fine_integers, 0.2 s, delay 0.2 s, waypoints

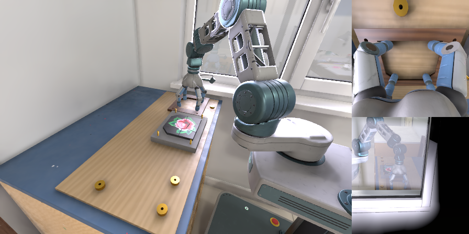R 514 -174 28, 0 0 -100, 59 81 0, 115, tips 0 -68 158, 68 0 158, 0 66 158, -66 0 158. Base. Camera 216 545 393, 40 -76 -51, -87 -49 4
51396,-17373,2756,-9762,-29842,-5,11529,0,-6833,15762,6831,0,15775,0,6595,15806,-6587,0,15798,0,0,0

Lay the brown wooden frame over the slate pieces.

51374,-17363,3335,-9804,-29928,-10,12693,0,-7039,15729,7041,0,15748,0,7495,15706,-7487,0,15698,0,0,9
